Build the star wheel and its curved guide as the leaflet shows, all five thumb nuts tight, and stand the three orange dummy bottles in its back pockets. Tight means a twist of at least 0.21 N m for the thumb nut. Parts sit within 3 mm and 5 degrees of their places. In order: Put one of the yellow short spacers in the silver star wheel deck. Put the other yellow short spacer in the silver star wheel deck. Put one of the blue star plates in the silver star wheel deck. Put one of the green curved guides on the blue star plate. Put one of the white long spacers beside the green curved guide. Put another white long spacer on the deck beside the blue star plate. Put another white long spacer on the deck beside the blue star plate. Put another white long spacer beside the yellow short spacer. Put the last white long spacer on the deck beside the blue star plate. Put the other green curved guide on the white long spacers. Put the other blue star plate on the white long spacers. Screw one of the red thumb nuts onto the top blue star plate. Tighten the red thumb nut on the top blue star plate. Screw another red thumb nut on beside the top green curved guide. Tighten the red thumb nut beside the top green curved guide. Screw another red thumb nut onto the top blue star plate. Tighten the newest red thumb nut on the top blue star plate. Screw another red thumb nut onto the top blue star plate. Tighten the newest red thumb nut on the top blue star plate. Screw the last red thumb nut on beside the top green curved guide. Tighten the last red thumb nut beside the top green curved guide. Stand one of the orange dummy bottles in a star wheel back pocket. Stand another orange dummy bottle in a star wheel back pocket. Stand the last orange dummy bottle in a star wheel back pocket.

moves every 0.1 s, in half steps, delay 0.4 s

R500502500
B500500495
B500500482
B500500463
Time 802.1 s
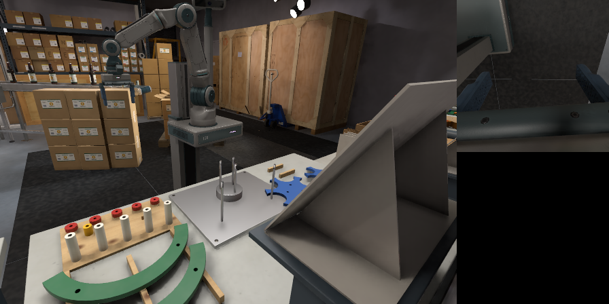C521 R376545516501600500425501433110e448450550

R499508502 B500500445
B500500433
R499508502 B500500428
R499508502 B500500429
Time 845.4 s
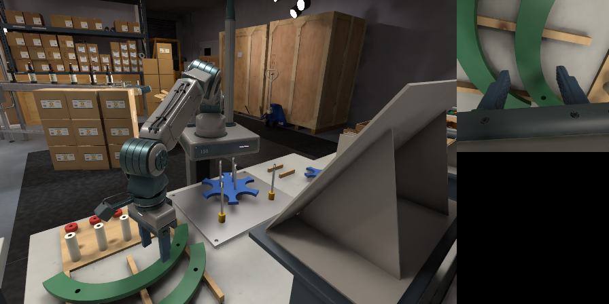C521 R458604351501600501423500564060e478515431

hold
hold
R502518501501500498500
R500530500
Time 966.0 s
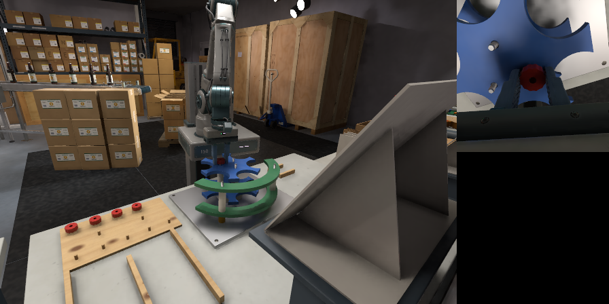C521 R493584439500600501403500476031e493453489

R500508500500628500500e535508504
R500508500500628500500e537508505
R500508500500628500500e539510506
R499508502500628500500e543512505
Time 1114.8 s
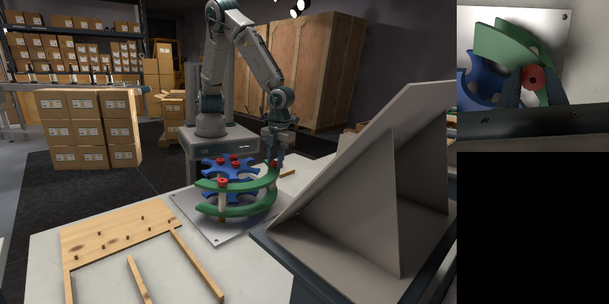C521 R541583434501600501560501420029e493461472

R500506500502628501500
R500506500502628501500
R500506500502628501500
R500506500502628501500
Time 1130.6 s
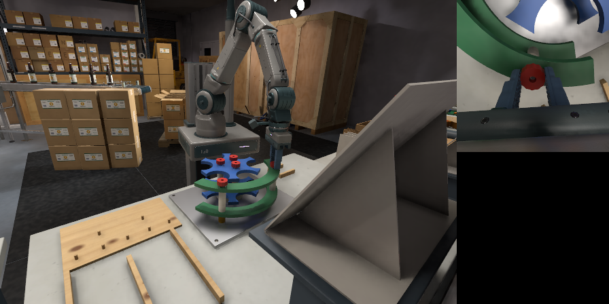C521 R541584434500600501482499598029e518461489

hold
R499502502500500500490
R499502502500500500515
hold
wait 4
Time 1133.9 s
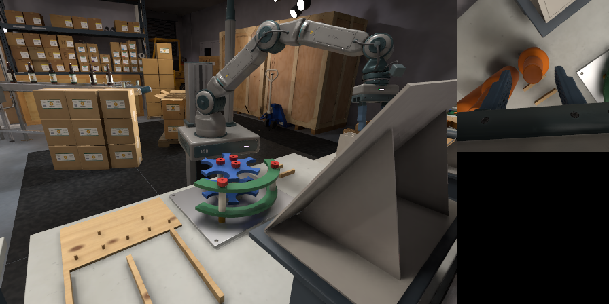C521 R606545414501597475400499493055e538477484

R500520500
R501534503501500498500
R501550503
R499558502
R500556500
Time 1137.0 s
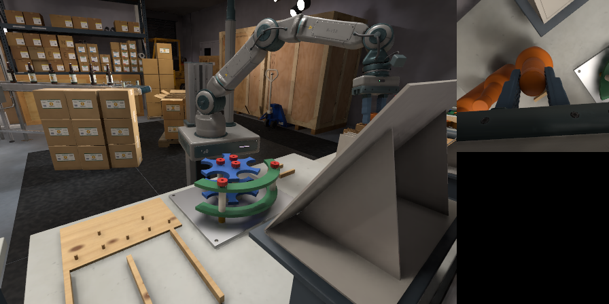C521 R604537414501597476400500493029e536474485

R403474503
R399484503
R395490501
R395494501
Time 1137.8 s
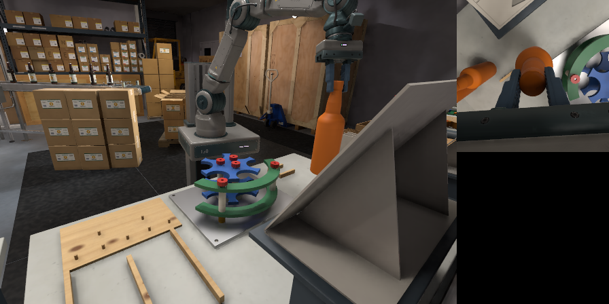C521 R572517414502597475400501493029e511456495

R397496502
R396498504
R396498504
R397498502
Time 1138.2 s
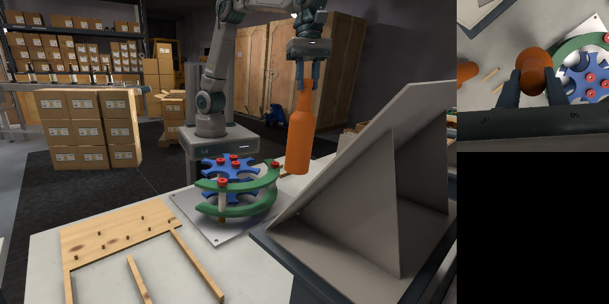C521 R551516415502597475400500493029e499450501

R397498502
R397498502
R397502502
R400506501
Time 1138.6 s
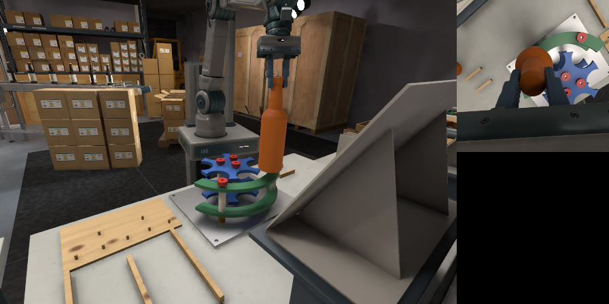C521 R531515415502597475400500493029e489447508

R403516503
R414524503
R440530503
R469530502
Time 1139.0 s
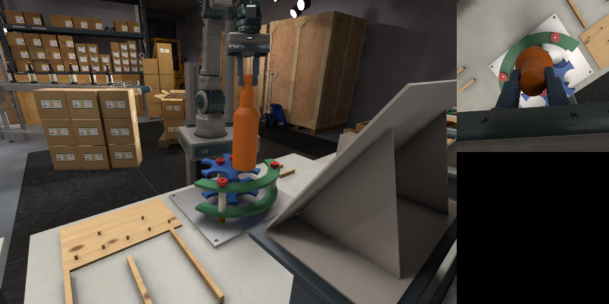C521 R510514415502597475400501493029e482446513

R491522501
hold
hold
hold
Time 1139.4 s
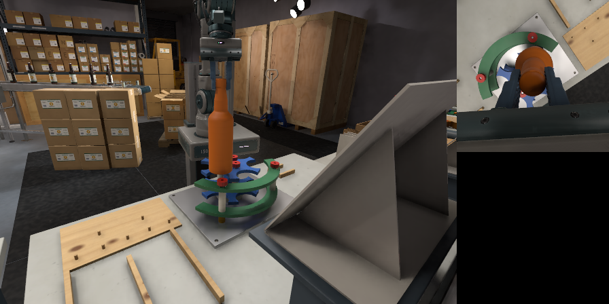C521 R493518416502597475400501493029e478446516

R501508503
R501516503499500502500
R500524504
R501530503
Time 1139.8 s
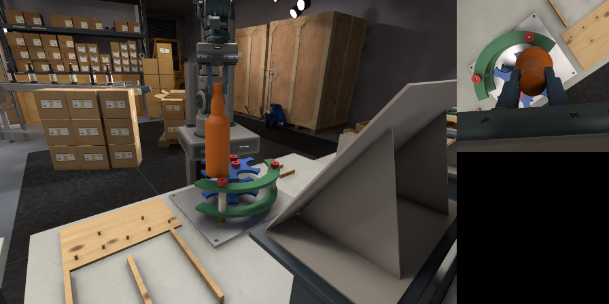C521 R492520416502597475400501493029e478446516

R499542502
R499554502
R499560502
R499562502
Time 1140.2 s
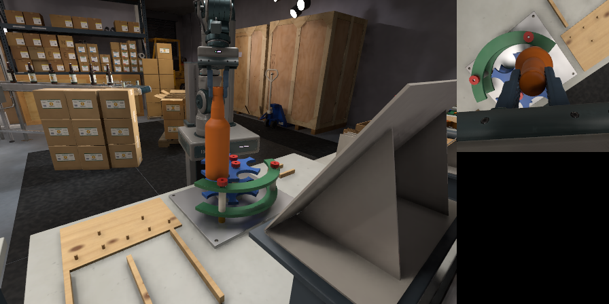C521 R492523416502597475400500493029e478446516

R499558502
R499554502
R499542502
R499534502
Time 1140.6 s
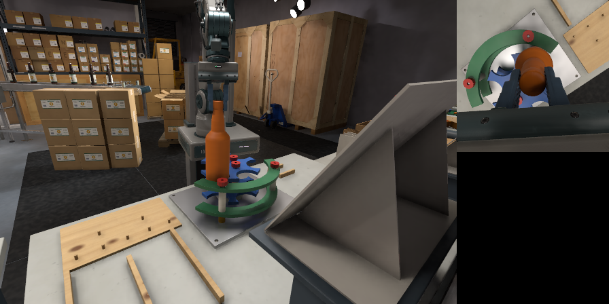C521 R492534416502597475400500493029e480446513

R499530502
R499534502
R501536503
R499536502
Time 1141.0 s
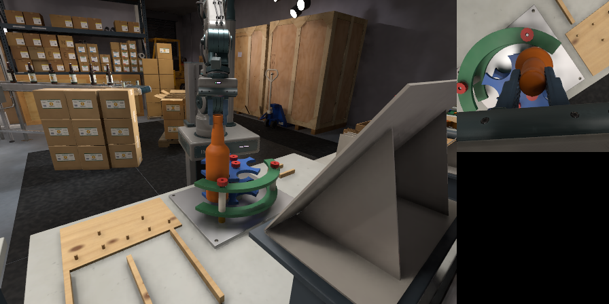C521 R492543416502597475400500493029e482447509

R499532502
R499526502
R499520502
R499516502
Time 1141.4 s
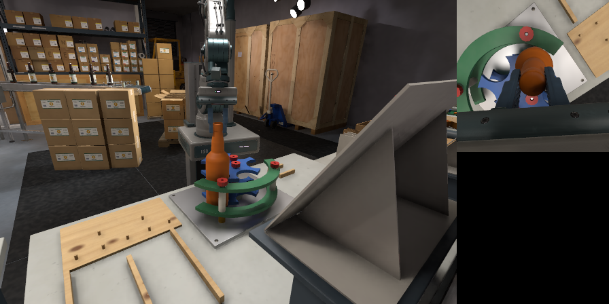C521 R492550416502597475400500493029e484447506

hold
hold
hold
R499512502500500500521
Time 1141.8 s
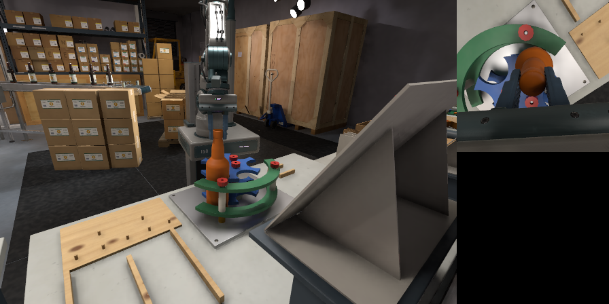C521 R492554416502597475400500493029e485448503

hold
hold
R500508500
hold
hold
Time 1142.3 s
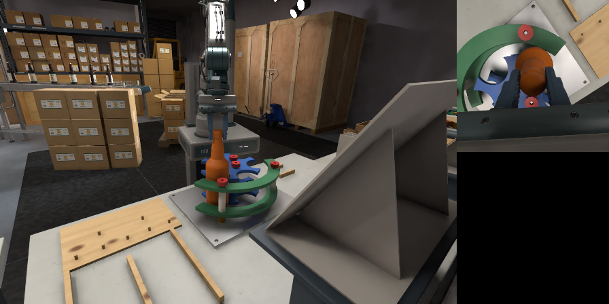C521 R491555416502597475400500493046e485448503

R500498500
R500484500
R500466500
R502454501500500500505
R521454502500498500500
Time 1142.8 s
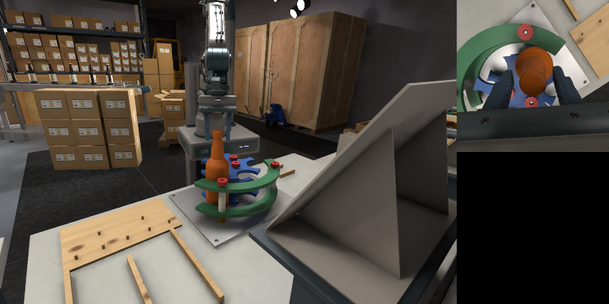C521 R491555416502597475400500493050e485448503

R545462506500496500500
R581474508500492500500
R608486511502490501500
R627496512502488501500
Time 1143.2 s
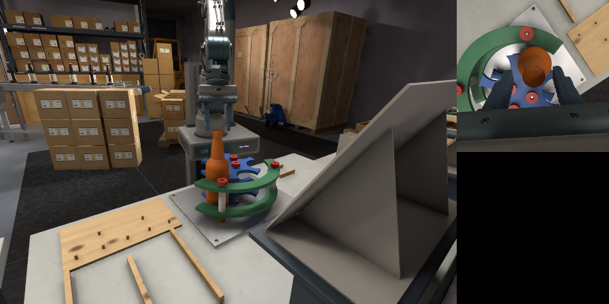C521 R492546416502597475400500493056e483447507

R635500514500488500500
R636504516500488500500
R636504516501488498500
R635506514501488498500
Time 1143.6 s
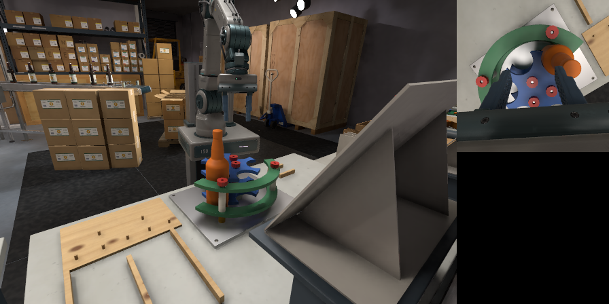C521 R509540418503597475401500487055e484447510

R635506514499488497500e559514479
R635506516498488499500
R636506516500488500500
R635506516500488500500
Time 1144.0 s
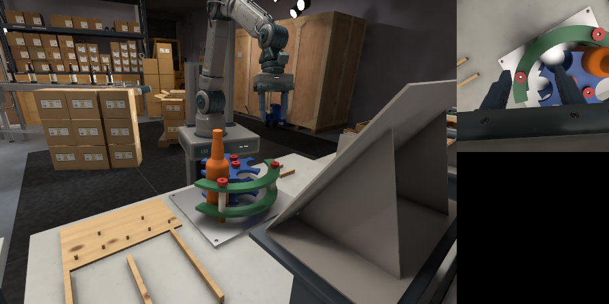C521 R537539421505597476402500479055e491448506

R633506515500488500500
R635506516499488497500
R635506516499488497500
R635506516500488500500
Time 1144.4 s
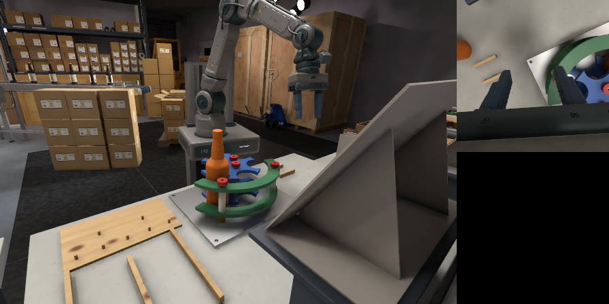C521 R564538424507597477404499471055e504451501

R635506516500488500500
R635512514500488500500
R633518515499488497500
R618526513499490497500
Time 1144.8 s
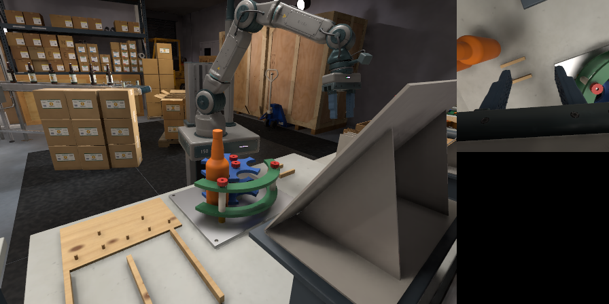C521 R591538427509597477407500463055e518458496

R597534513499492497500
R560536506500494500500
R532534502500496500500
R511524500
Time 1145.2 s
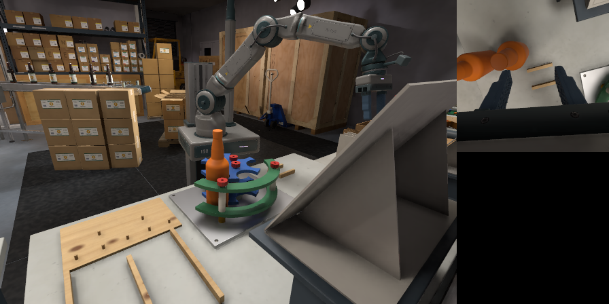C521 R618539430511597478410500456055e536472490

R502514501499498497500
hold
hold
hold
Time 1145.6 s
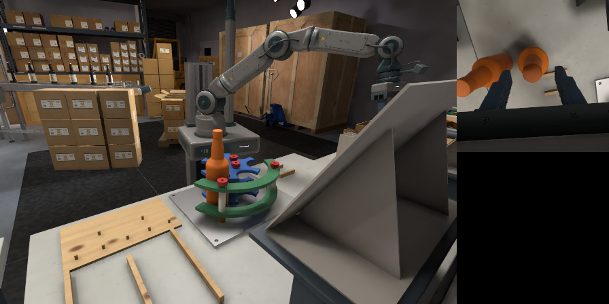C521 R630545431511597478412499453055e546483487

hold
R500520500
R500534500
R500550500
R500558500
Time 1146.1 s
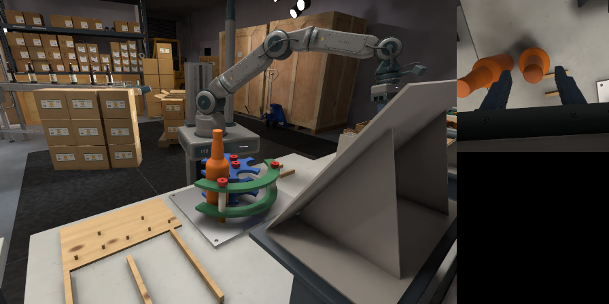C521 R630545431512597478412500452055e546483488

R500556500
R500546500
R500528500
hold
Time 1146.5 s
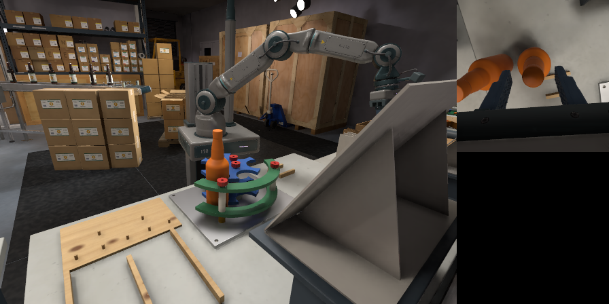C521 R630551431512597478412500452055e546484487

hold
R498506499502500501460
R498506499502500501460
R498508499500500500460
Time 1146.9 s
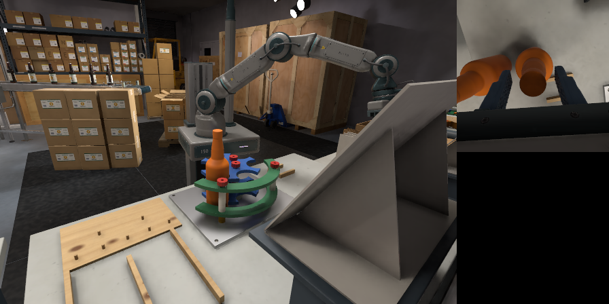C521 R630558431512597478412500452055e548485487

R500508500500500500490
R500508500500500500490
R500508500500500500490
hold
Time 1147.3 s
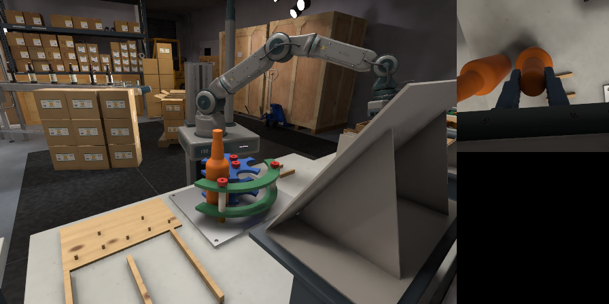C521 R630558431512597479412500452029e548485487

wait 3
R500498500
R500484500
R498462499
R497442501
R491422501
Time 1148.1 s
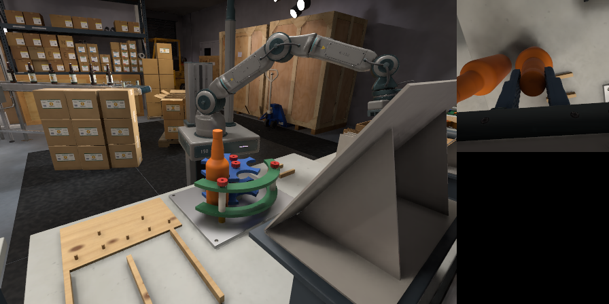C521 R630558431512597479412500452030e548485487

R485416500
R467416497
R450424494
R431434493
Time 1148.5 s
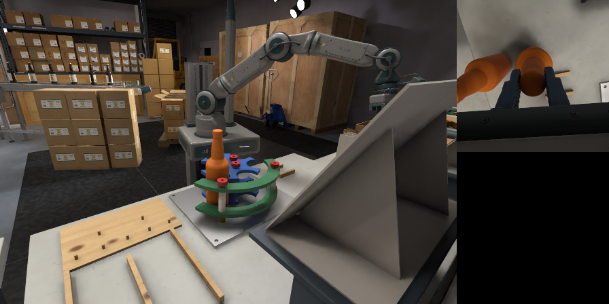C521 R630551431511597479412500452030e547484487

R421446491
R411458491
R409466490
R404474490
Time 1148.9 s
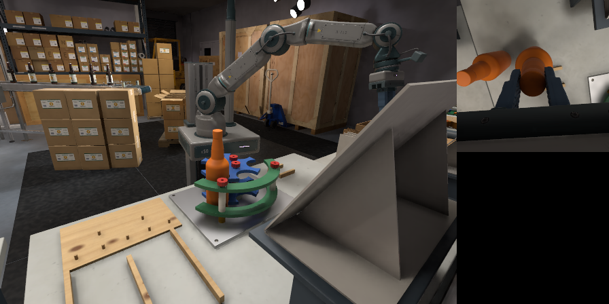C521 R624534430512597479412500452030e541477488

R404478490
R404482490
R404482490
R404482492
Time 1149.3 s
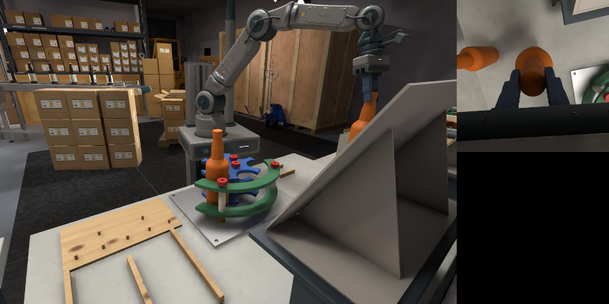C521 R607525428512597479412500452030e528465492

R404482490
R404482490
R403482489
R403482489
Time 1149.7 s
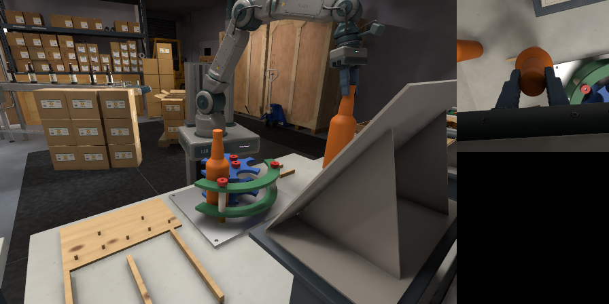C521 R588520426512597479412500452030e514456496

R404482490
R406484491
R404484490
R403484489
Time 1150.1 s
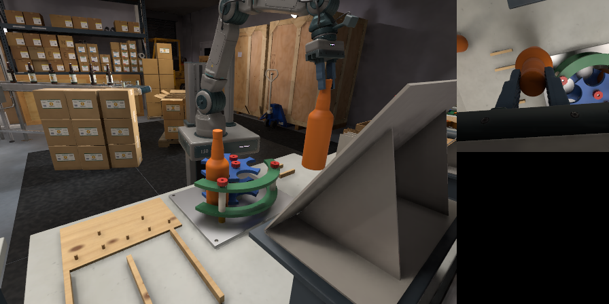C521 R569516424512597479412500452030e502451501

R403486489
R404492490
R404498492
R406512491
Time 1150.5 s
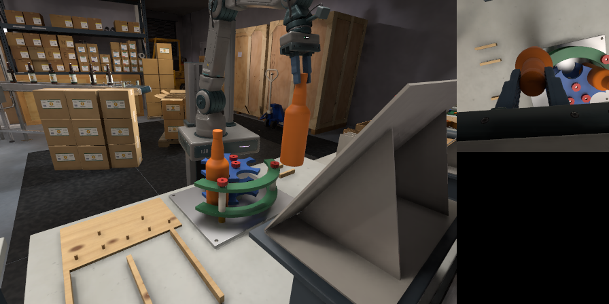C521 R550512422512597479412501452030e492448507

R414528492
R440548494
R465554496
R486542498
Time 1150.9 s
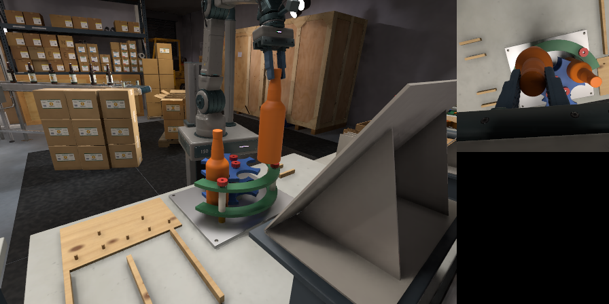C521 R531510420512597479412501452030e485446512

R496522500
R500508504
hold
hold
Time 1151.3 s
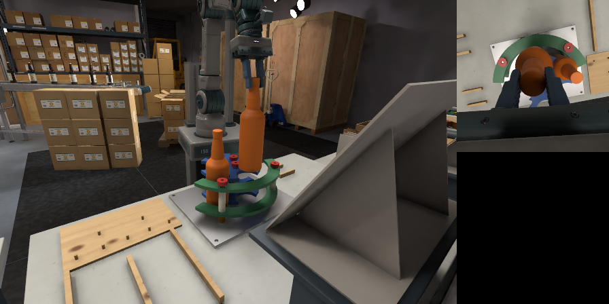C521 R517517418513597478412500452030e482446514

R500502500
hold
R500506500
R499512502
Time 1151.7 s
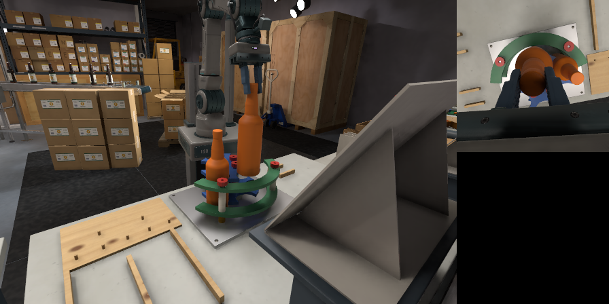C521 R517520418512597479412500452030e482446513

R499520502
R499524502
R499534502
R499548502
R499560502
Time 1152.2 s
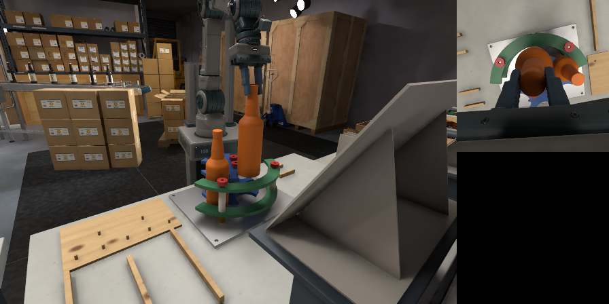C521 R517521418512597478412500452030e482446513

R499564502501500503500
R497560503
R498558504
R497550501
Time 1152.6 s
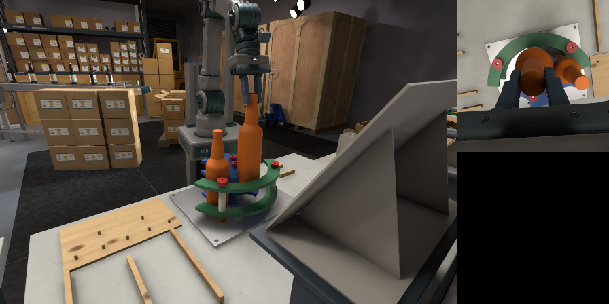C521 R517529418512597478412500452030e483446512

R497540501
R497532501
R499530502
R499532502
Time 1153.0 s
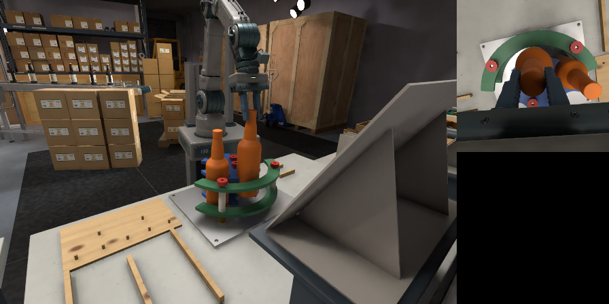C521 R517540419512597478412500452030e485447508

R497538501
R497538501
R497530501
R499522502
